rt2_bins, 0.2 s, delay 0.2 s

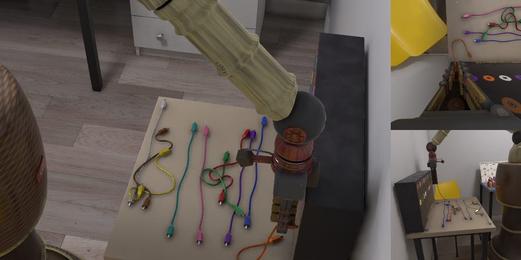R 715 -141 939, 1 0 -100, 9 100 0, 12. Camera 604 -798 1878, -5 68 -73, 100 7 -1

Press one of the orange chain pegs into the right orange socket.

0 127 128 127 128 128 128 255
